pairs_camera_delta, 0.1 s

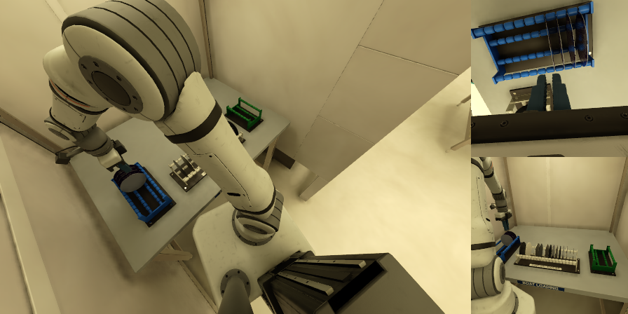R -399 39 573, 1 54 84, -66 -63 41, 8. Camera 682, 0 -55 -84

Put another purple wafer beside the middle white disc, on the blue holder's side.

position x=-21 y=+26 z=+17 rotation rx=-0.5 ry=-3.7 rz=-4.8 grip=+1
